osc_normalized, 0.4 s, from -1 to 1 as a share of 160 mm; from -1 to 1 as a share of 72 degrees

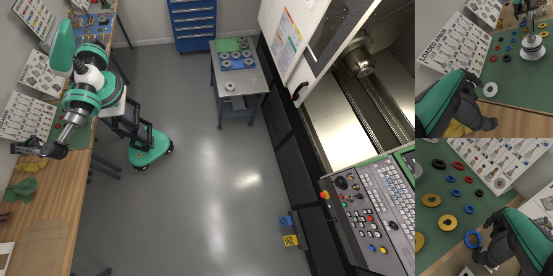R 441 -306 57, -6 13 -99, 91 42 0, 34, tips 15 13 124, 15 81 125, 6 44 74, -10 41 66, -21 39 60. L 486 282 201, -11 -8 -99, -58 81 0, 48, tips 15 -4 124, 15 -90 125, 6 -44 75, -10 -40 66, -22 -39 60. Base. Camera -684 943 1361, -4 -43 -90, -99 13 -2

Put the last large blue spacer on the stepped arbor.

[0.013, 0.032, -0.070, 0.000, 0.000, 0.000, 0.28, 0.000, 0.000, 0.000, 0.000, 0.000, 0.000, 0.000, 0.000, 0.000, 0.000, 0.000, 0.000, 0.000, 0.000, 0.000, 0.000, 0.000, 0.000, 0.000, 0.000, 0.000, 0.01, 0.000, 0.000, 0.000, 0.000, 0.000, 0.000, 0.000, 0.000, 0.000, 0.000, 0.000, 0.000, 0.000, 0.000, 0.000, 0.000, 0.000, 0.000]
